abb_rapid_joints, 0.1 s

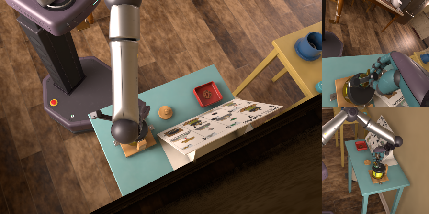R joints 6 67 -44 68 -122 -97 18, 523 -175 1000, 0 -1 -100, -30 95 -1, 15, tips 15 32 123, 24 61 125, 6 65 125, -10 41 57, -21 41 52. Torso joints 819. Base. Camera 686 -430 1891, -10 36 -93, 83 55 12
MoveAbsJ [5.7,66.8,-43.8,68.0,-122.1,-96.8,17.7], vmax, fine, tool0;
g_MoveTo 15.4;
Set_thumb [15.2,32.4,123.5];
Set_index [23.8,60.5,124.9];
Set_middle [6.1,65.1,124.7];
Set_ring [-9.6,40.8,57.1];
Set_little [-21.4,40.7,51.7];
Set_torso [819.3];
Set_base [0.0,0.0,0.0];

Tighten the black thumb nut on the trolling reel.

MoveAbsJ [5.2,61.0,-45.0,83.7,-104.9,-83.5,37.6], vmax, fine, tool0;
g_MoveTo 0.8;
Set_thumb [20.4,68.5,105.5];
Set_index [20.4,42.1,117.7];
Set_middle [5.4,46.7,116.5];
Set_ring [-10.4,41.5,56.9];
Set_little [-20.9,40.4,52.0];
Set_base [0.2,0.1,0.0];
